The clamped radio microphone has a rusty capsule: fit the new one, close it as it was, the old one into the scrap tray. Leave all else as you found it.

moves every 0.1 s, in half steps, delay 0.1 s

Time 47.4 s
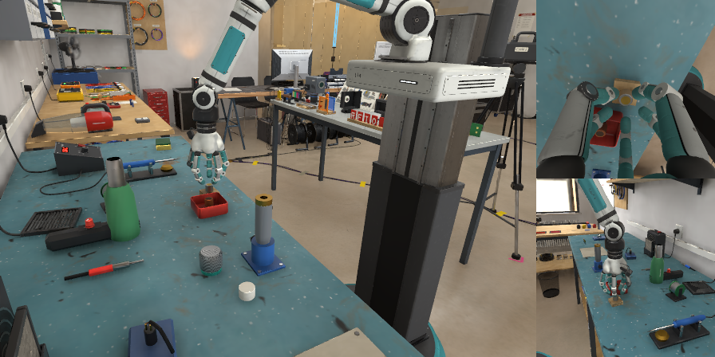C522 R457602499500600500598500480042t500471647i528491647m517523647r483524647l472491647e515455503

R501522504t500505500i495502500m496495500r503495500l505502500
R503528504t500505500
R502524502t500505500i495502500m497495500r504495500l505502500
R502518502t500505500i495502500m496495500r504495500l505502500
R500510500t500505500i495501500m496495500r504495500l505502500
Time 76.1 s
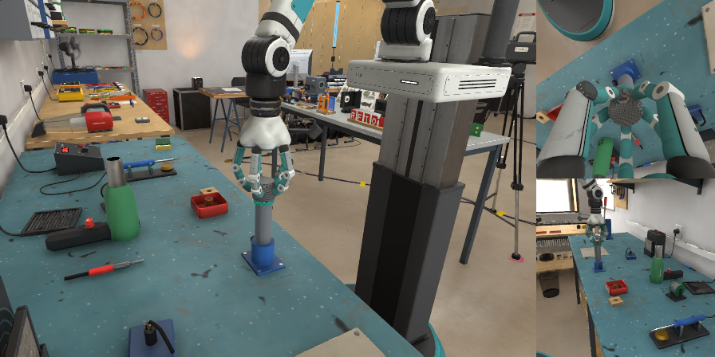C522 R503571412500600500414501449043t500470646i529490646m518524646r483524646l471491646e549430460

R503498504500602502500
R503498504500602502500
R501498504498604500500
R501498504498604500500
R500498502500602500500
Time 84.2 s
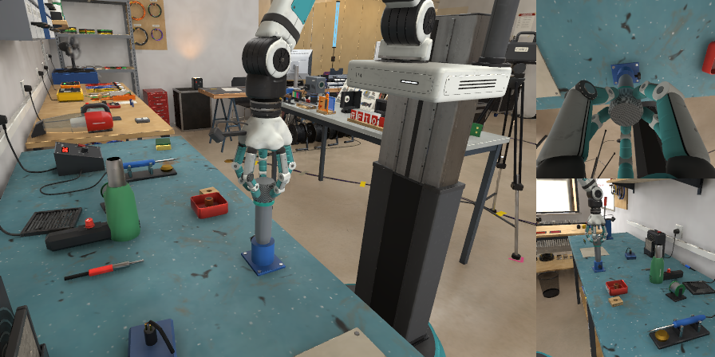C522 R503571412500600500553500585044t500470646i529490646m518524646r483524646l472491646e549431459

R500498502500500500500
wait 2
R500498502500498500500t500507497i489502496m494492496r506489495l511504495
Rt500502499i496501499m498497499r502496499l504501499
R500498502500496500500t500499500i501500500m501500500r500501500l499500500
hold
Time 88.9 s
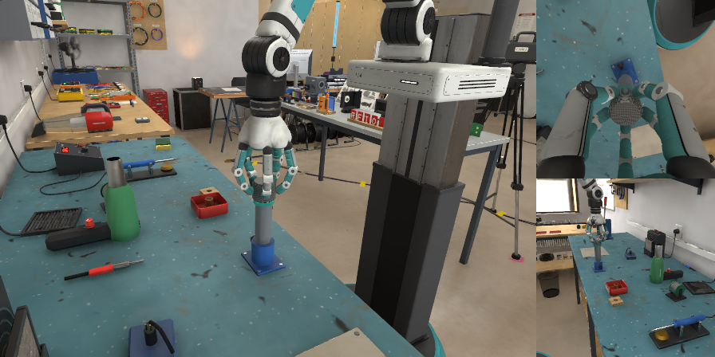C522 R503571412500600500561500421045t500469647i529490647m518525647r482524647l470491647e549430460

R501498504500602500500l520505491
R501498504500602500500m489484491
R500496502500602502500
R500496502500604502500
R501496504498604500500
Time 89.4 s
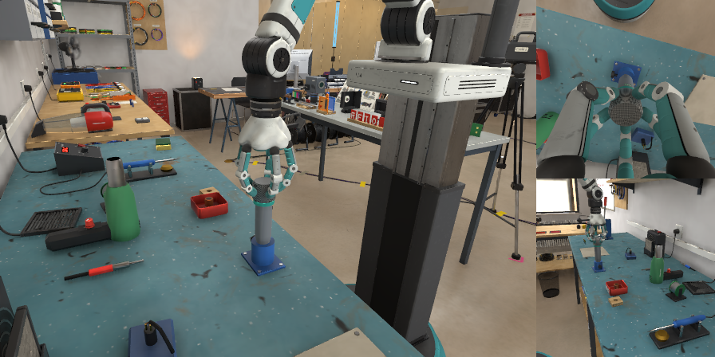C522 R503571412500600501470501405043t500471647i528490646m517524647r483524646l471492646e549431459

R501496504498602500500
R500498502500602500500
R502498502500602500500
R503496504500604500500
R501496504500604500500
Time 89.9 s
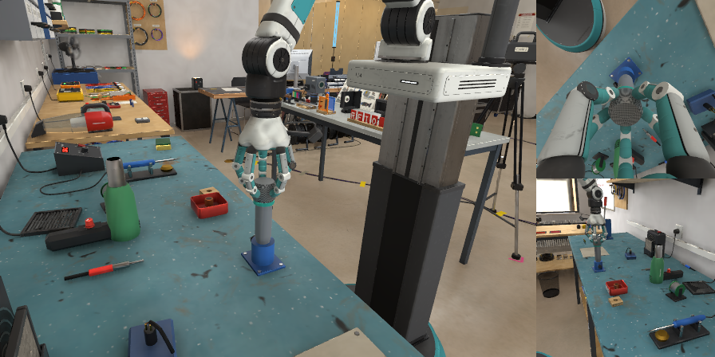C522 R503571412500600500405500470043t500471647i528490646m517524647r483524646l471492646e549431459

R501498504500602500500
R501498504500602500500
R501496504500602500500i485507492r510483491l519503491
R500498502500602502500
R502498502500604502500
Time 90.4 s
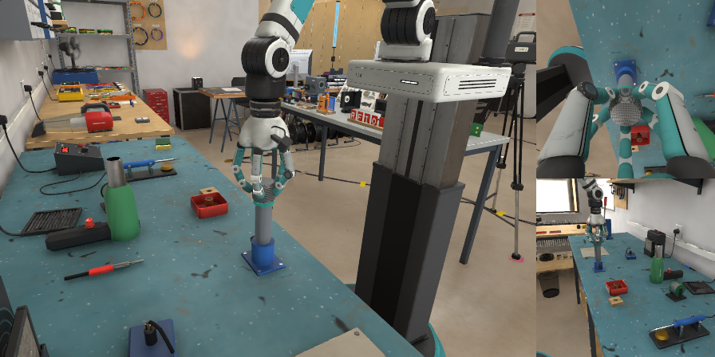C522 R503571412500600500421500561043t500471647i528490646m517524646r483524646l471491646e549431460

R503496504500602500500
R501496504500590500500
R500498502500578500500
R500496502500564500500
R500496502500548500500i485509493r509483492l519502492
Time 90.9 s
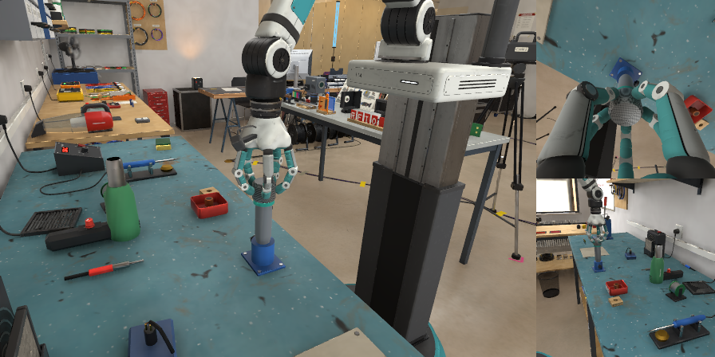C522 R503571412500600500491500600043t500471647i528489646m519523646r485525646l471493646e549431459

R500496502500526502500i485513493m485487492r505481492l520499492
Ri487515493m483488492r503479492l520498492
R501496504498504500500i487516492m481489491r502477491
Ri488517492r501477491l520498492
R501496504500504500500
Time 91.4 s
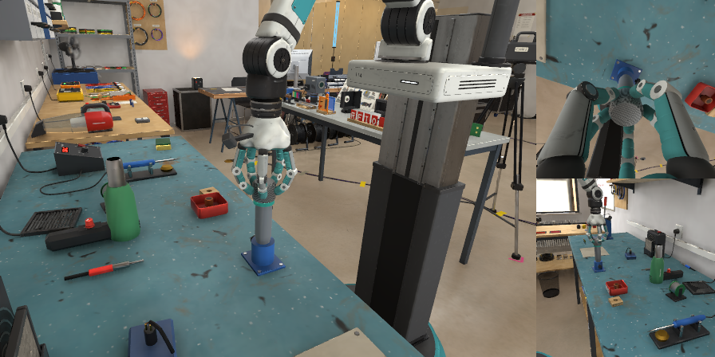C522 R503571412500600500506500600043t500471646i527486646m521521647r487527646l472492646e549430459

Ri488519492m481490491r500476491
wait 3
Rt500507497i493507497m491494496r502488496l510500496
Rt500501500i499500500m500499500r501500500l500501500
R501494504t500499500i501500500m501500500r500501500l499500500
Rm500501500r499500500
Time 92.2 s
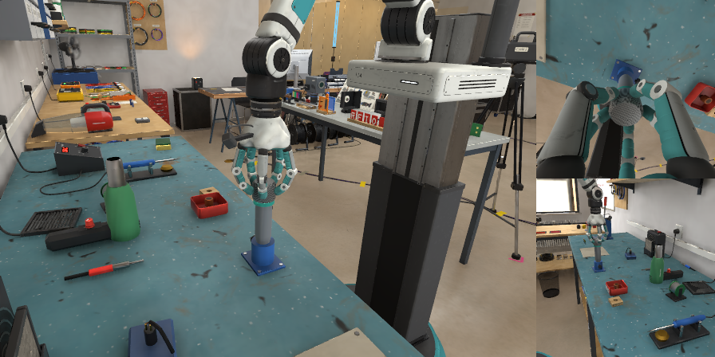C522 R503571412500600500506500600046t500470647i527485646m521523647r487528647l471491646e549430459

Rt500500499i501501500m500501500r499500500l500499500
Rt500499500i501501500r499500500l500499500
Rt500495499i505500499m502504499r496504499l496498499
R501496504t500491500i510500500m503507500r492505500l491497500
R501480504t500489500i513500500m504510500r490507500l489496500
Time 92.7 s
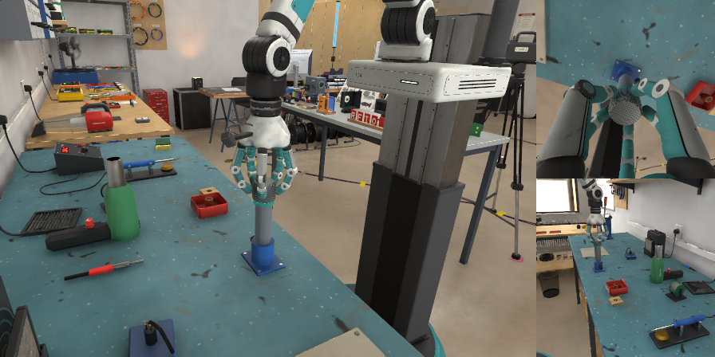C522 R503570412500600500508500600052t500466647i531486646m522525647r484530647l469490646e549430460

R502462502t500489500i513499500m505511500r490507500l488496500
R502442502t500490500i512498500m506511500r491508500l489496500
R503428504t500490500i511497500m506510500r492508500l490497500
R503418508i507498500m504507500r495506500l493498500
R505414509
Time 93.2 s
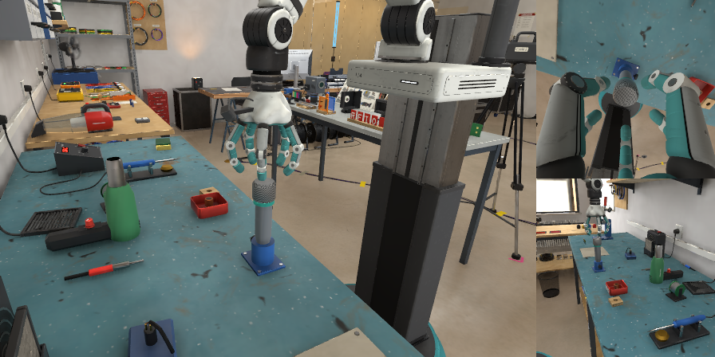C522 R503557412500600500508500600084t500450647i549484646m530540647r471540647l453484646e554424464

R510418511
R512430512
R514448516
R517462518
R517478518
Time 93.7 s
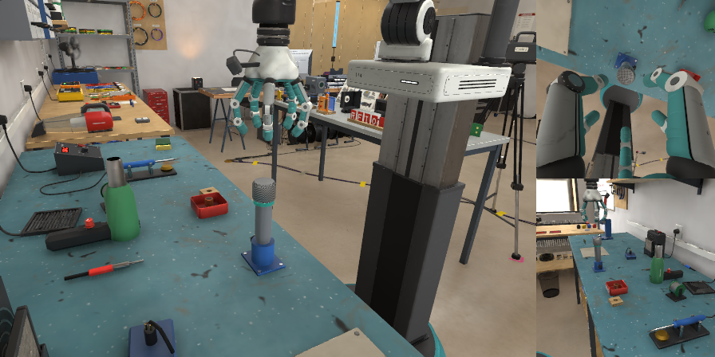C522 R506539415500600500508500600089t500447647i551483646m531542647r469543647l450484646e562414472

R514488516
R508496511
R503498506
hold
hold
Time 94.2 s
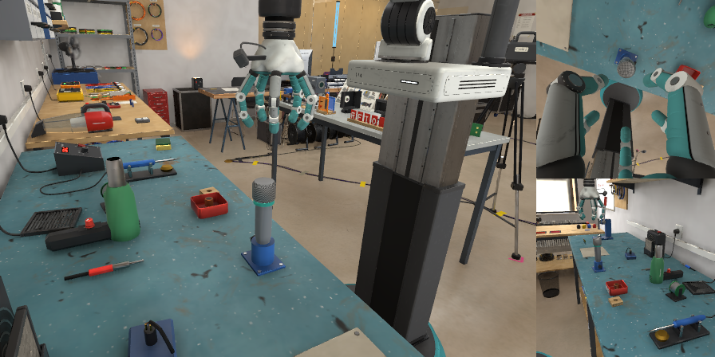C522 R508537417500600500508500600089t500447647i551483646m531542647r469543647l450484646e564411475

hold
hold
hold
hold
hold
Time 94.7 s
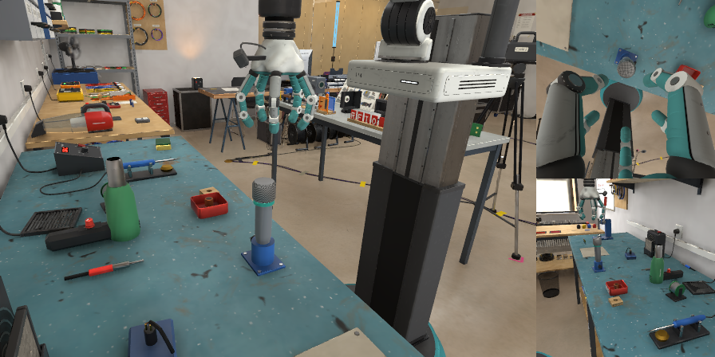C522 R508537417500600500508500600089t500447647i551483646m531542647r469543647l450484646e564411475

hold
hold
hold
hold
hold
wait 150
done
